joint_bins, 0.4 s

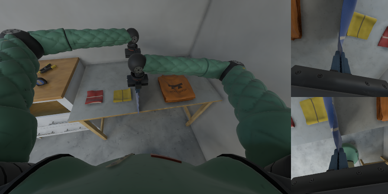R joints 74 27 -81 128 73 -97 89, 540 51 1085, 8 7 -99, 16 -99 -5, 2. L joints 92 34 -98 97 86 -85 -107, 820 98 1084, 4 6 -100, -16 99 5, 2. Torso joints 803. Base. Head 0 53. Camera 141 2 1553, 60 0 -80, 0 -100 0

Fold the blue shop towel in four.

120 144 130 133 122 140 117 0 125 114 125 119 123 124 133 10 128 128 128 128 128 128
